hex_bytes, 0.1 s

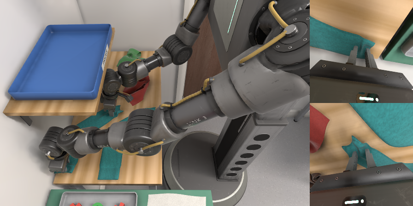R -222 781 562, -14 99 0, -2 -1 -100, 24. L -375 781 302, -21 98 0, -2 0 -100, 23. Base. Camera 1557, -2 79 61, 100 2 0

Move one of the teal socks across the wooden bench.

8007FB80680C806800C828057FE7FF7FC7FD7F4CA2800800800
